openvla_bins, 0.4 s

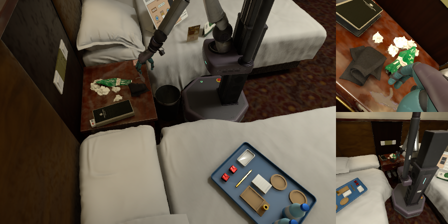R -140 -269 1319, 2 59 81, -94 29 -19, 60, tips 15 9 124, 23 84 126, 7 84 125, -10 41 66, -21 39 59. Base. Camera 1546, -1 -59 -80

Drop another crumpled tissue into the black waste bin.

93 143 94 127 124 125 159 128 128 128 128 128 128 128 128 128 128 128 128 128 128 128 128 128 128
